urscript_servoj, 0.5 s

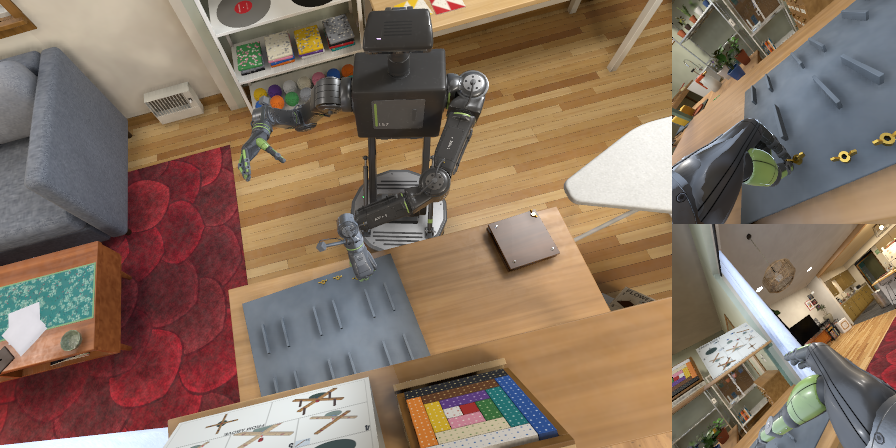R joints -24 26 72 143 86 -49 57, 317 -399 1210, 79 61 -8, 60 -73 32, 96, tips 15 -12 123, 21 106 124, 4 106 125, -13 107 122, -28 104 102. L joints 76 -16 -95 52 42 -86 100, 553 -118 881, 1 0 -100, -89 -45 0, 0, tips 15 -42 124, 16 -55 125, 7 -44 64, -10 -41 57, -22 -41 52. Torso joints 444. Base. Camera 940 12 2226, -39 -16 -91, -8 99 -14
servoj([-0.4173, 0.4589, 1.2576, 2.4909, 1.4996, -0.8527, 1.0001]) # right
rq_move(0) # right
set_thumb([0.015, -0.012, 0.123]) # right
set_index([0.021, 0.106, 0.124]) # right
set_middle([0.004, 0.106, 0.125]) # right
set_ring([-0.013, 0.107, 0.122]) # right
set_little([-0.028, 0.104, 0.102]) # right
servoj([1.3201, -0.2706, -1.6520, 0.9159, 0.7382, -1.5038, 1.7535]) # left
rq_move(255) # left
set_thumb([0.015, -0.042, 0.124]) # left
set_index([0.016, -0.055, 0.125]) # left
set_middle([0.007, -0.044, 0.064]) # left
set_ring([-0.010, -0.041, 0.057]) # left
set_little([-0.022, -0.041, 0.052]) # left
set_torso([0.444])
set_base([0.000, 0.000, 0.0000])

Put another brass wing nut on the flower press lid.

servoj([-0.4173, 0.4590, 1.2574, 2.4921, 1.4985, -0.8526, 1.0013]) # right
servoj([1.3995, -0.2034, -1.5788, 1.0543, 0.7719, -1.6234, 1.7512]) # left
set_thumb([0.016, -0.053, 0.120]) # left
set_index([0.018, -0.044, 0.122]) # left
set_middle([0.007, -0.045, 0.063]) # left
set_ring([-0.010, -0.043, 0.056]) # left
set_little([-0.022, -0.041, 0.051]) # left
set_base([0.000, 0.000, -0.0003])
